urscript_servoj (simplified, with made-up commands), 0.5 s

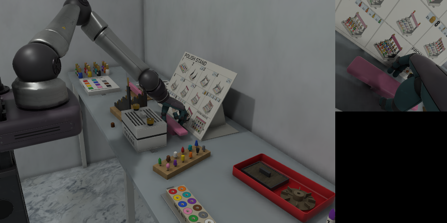R joints -56 72 -49 106 -44 -26 97, 559 122 45, 0 0 -100, 100 -5 0, 54, tips 15 12 124, 24 81 125, 6 81 125, -10 40 66, -21 39 60. Torso joints 748. Base. Camera -23 -860 599, 45 80 -40, 87 -49 1
servoj([-0.9765, 1.2576, -0.8607, 1.8560, -0.7758, -0.4601, 1.6931])
rq_move(113)
set_thumb([0.015, 0.012, 0.124])
set_index([0.024, 0.081, 0.125])
set_middle([0.006, 0.081, 0.125])
set_ring([-0.010, 0.040, 0.066])
set_little([-0.021, 0.039, 0.060])
set_torso([0.748])
set_base([0.000, 0.000, 0.0000])

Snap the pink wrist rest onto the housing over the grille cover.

servoj([-0.9792, 1.2634, -0.8611, 1.8566, -0.7660, -0.4631, 1.6901])
rq_move(143)
set_thumb([0.015, 0.018, 0.124])
set_index([0.024, 0.076, 0.125])
set_middle([0.006, 0.076, 0.125])
set_base([0.000, 0.000, -0.0001])
